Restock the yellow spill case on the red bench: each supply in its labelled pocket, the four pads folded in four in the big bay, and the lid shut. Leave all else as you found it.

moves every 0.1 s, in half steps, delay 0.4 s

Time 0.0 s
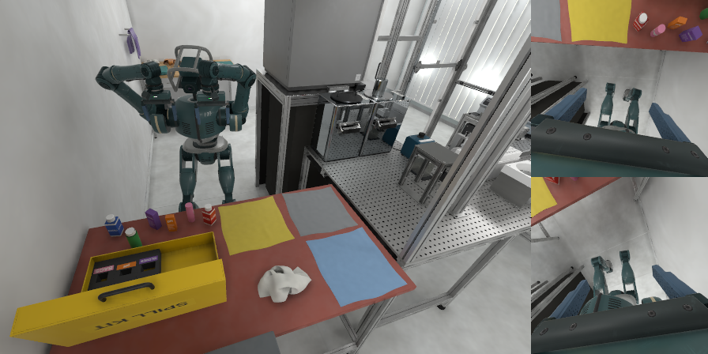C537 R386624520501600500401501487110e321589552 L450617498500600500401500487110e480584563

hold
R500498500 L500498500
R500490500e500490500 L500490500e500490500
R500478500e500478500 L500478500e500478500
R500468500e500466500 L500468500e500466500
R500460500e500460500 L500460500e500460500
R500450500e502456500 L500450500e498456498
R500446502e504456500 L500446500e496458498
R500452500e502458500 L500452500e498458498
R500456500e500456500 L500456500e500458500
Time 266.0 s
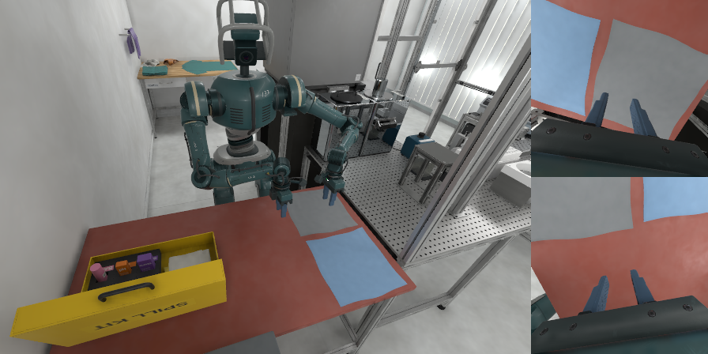C537 R525683434505600494532493406039e448647441 L578683452501600492468508594040e608626523

R535540559506504500500 L551542554506504502500
R530536550504504500500 L542538547
R523530542504504500500 L533532539502502500500
R519522531 L524522528502504500500
R512516521 L518516519
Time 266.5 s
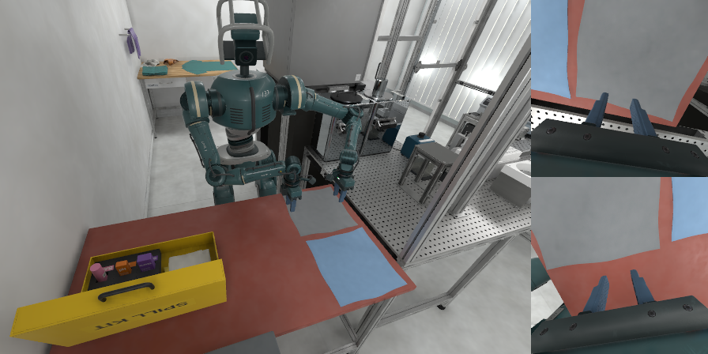C537 R536691450504600499528497404039e459650449 L593691467500600497473503596040e612619537

R507508509 L509508509502500500500
R502502504502500498500
hold
L500500500
hold
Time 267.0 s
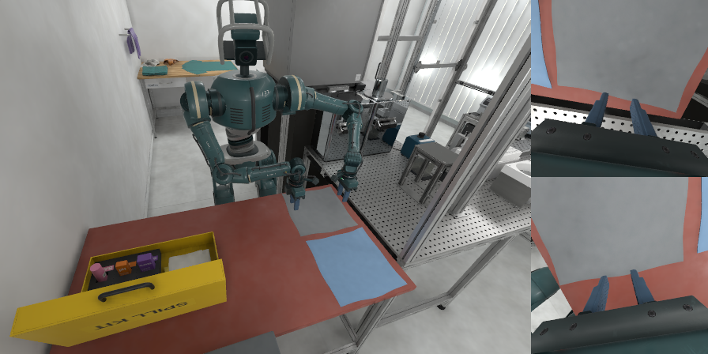C537 R541698459504600501525500403039e464652456 L601698475500600499475501597040e612615544

hold
R498500498
hold
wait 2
R498508500500500502500 L500508500
R496516500498500504500 L500516502
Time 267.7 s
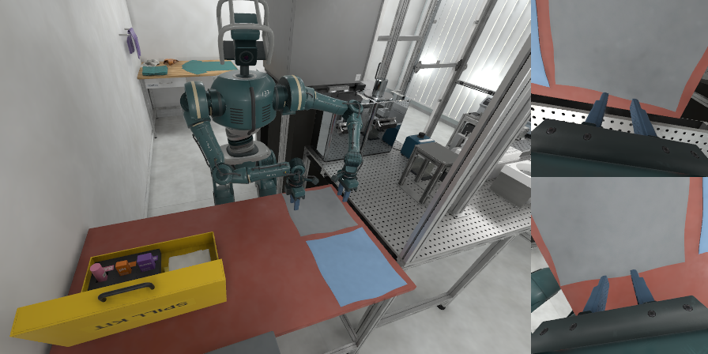C537 R541698459505600502525500403039e464652456 L601698475500600500475500597040e612615544

R496522500 L500522502
R496524502498500504500 L500526502
R494528500 L500528502
R494528500498500504500 L500528504
R494524500 L500524504
R496520502500500502500 L500520502
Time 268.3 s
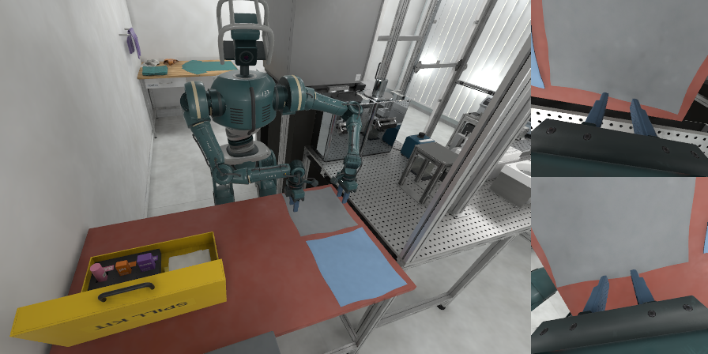C537 R540701459503600501525500403039e464653456 L601701476500600500475500597040e612616543

R498516500 L500516500
R500514500 L500514500
R502512500 L500512500
R500510500 L500510500
R500506500 L500506500
